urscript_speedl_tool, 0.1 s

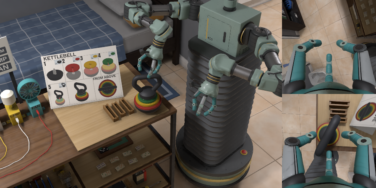R -7 1134 1504, -34 91 -24, -10 21 97, 74, tips 0 -45 147, 39 23 146, -39 22 146. L 225 1141 1201, -35 87 -36, -61 8 79, 47, tips 0 31 147, 27 -16 147, -27 -15 146. Base. Camera 2202, -3 65 76, 100 4 0

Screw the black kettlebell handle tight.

speedl(in_tool([-0.012, -0.150, 0.028, 0.00, 0.00, 0.00]), a=5) # right
rq_move(123) # right
set_thumb([0.000, 0.000, 0.000]) # right
set_index([0.000, 0.000, 0.000]) # right
set_middle([0.000, 0.000, 0.000]) # right
speedl(in_tool([-0.001, 0.004, -0.004, 0.00, 0.00, 0.00]), a=5) # left
rq_move(171) # left
set_thumb([0.000, 0.000, 0.000]) # left
set_index([0.000, 0.000, 0.000]) # left
set_middle([0.000, 0.000, 0.000]) # left
set_base([0.000, 0.000, 0.00])
